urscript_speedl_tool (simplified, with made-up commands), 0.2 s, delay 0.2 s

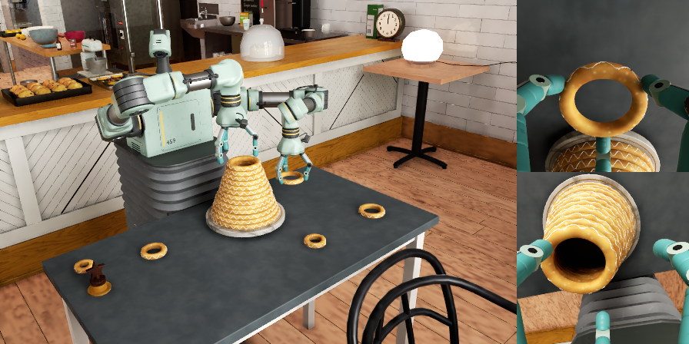R -91 517 1356, 1 100 0, -100 1 8, 115, tips 0 -66 147, 57 33 147, -56 32 147. L 94 681 1535, 0 100 0, 97 0 -25, 86, tips 0 52 146, 44 -26 146, -44 -25 147. Base. Camera 759, -1 40 92, 100 3 0

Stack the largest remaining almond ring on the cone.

right: speedl(in_tool([0.116, 0.131, 0.077, 0.00, 0.00, 0.00]), a=5)
right: rq_move(94)
right: set_thumb([0.000, 0.009, 0.000])
right: set_index([-0.003, -0.004, 0.000])
right: set_middle([-0.002, -0.003, 0.000])
left: speedl(in_tool([-0.113, -0.066, -0.178, 0.00, 0.00, 0.00]), a=5)
left: rq_move(126)
left: set_thumb([0.000, 0.000, 0.000])
left: set_index([0.000, 0.000, 0.000])
left: set_middle([0.000, 0.000, 0.000])
set_base([0.000, 0.000, 0.00])
